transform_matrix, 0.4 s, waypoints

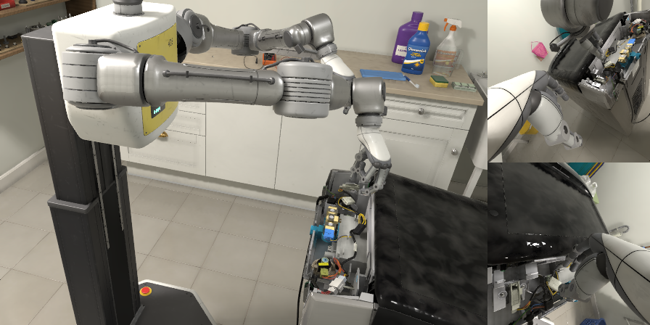R 638 75 116, -30 -3 -95, 65 -74 -18, 34, tips 14 26 134, 26 76 136, 7 76 135, -11 44 72. L 539 330 217, 0 0 -100, -86 51 0, 50, tips 11 -4 134, 16 -94 135, 6 -47 81, -11 -44 71. Base. Camera 522 -879 700, -18 84 -51, 97 23 5
right matrix: 0.695 0.653 -0.301 0.638 0.677 -0.735 -0.033 0.075 -0.243 -0.181 -0.953 0.116; gripper: 0.034; thumb: 0.014 0.026 0.134; index: 0.026 0.076 0.136; middle: 0.007 0.076 0.135; ring: -0.011 0.044 0.072
left matrix: -0.513 -0.858 -0.001 0.539 -0.858 0.513 -0.003 0.330 0.003 0.000 -1.000 0.217; gripper: 0.050; thumb: 0.011 -0.004 0.134; index: 0.016 -0.094 0.135; middle: 0.006 -0.047 0.081; ring: -0.011 -0.044 0.071
base: 0.000 0.000 0.000

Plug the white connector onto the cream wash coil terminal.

right matrix: 0.694 0.655 -0.299 0.633 0.678 -0.734 -0.034 0.075 -0.241 -0.179 -0.954 0.105; index: 0.025 0.076 0.135; ring: -0.011 0.044 0.071
left matrix: -0.514 -0.858 -0.001 0.539 -0.858 0.514 -0.001 0.330 0.001 0.000 -1.000 0.217; gripper: 0.027; thumb: 0.014 -0.021 0.122; index: 0.017 -0.077 0.124; ring: -0.011 -0.043 0.071
